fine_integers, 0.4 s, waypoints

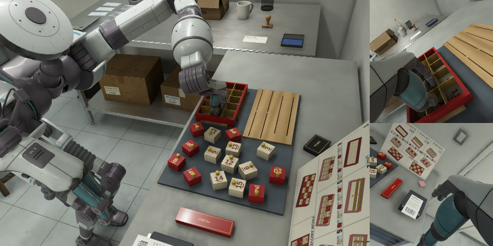R 590 -416 284, -1 0 -100, 100 0 -1, 119, tips 21 -14 152, 30 130 154, 6 130 155. L 681 233 44, 2 9 -100, -6 -99 -9, 17, tips 21 -40 154, 33 -80 154, 9 -76 155. Base. Camera 957 -644 765, -33 69 -65, 93 36 -9
59019,-41616,28385,-22171,-22153,109,11900,2131,-1358,15191,2993,12958,15361,575,13026,15452,68088,23338,4416,-30473,875,-212,1736,2112,-4009,15350,3315,-8007,15398,889,-7563,15492,0,0,0

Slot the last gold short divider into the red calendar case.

59031,-41610,28382,-22223,-22212,1,11900,2124,-1353,15192,2996,12954,15362,572,13023,15453,68156,23268,6350,-30475,877,-210,1754,2126,-4087,15376,3435,-7881,15528,885,-7552,15496,50,110,-3
